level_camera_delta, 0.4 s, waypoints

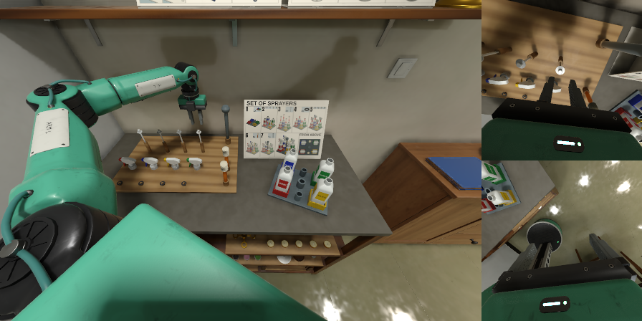R 513 195 88, 0 100 0, 87 0 -49, 110. L -207 418 661, 0 100 -1, 100 0 -2, 30. Base. Head 29 46. Camera 1489, 0 72 70, 100 0 0

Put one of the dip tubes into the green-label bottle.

R500500500500500500500 L496549505500500500500 B500500500
